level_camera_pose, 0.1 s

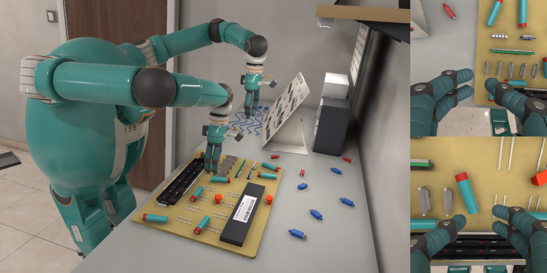R 57 481 908, -2 100 -4, -27 -5 -96, 31, tips 0 -24 146, 12 24 147, -12 24 147. L 180 352 1089, 1 100 3, -35 3 -94, 14, tips 0 16 145, 12 -15 146, -12 -15 146. Base. Camera 550, 2 38 92, 100 -6 0
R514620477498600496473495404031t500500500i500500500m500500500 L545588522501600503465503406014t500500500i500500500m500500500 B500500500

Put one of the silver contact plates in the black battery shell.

R520620489498600494469494405024t500504498i500495500m500495499 L555600519503600504465505406013t500501500
